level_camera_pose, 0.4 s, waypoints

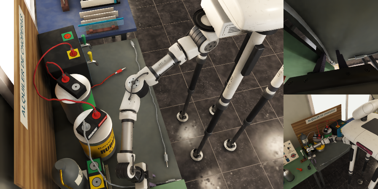R 55 1286 322, 53 85 4, -7 0 100, 33. Base. Camera 1305, 0 85 52, 100 0 0
R514822330553585504493500600033 B500500500

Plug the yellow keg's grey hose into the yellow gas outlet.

R515822336559581504493500600033
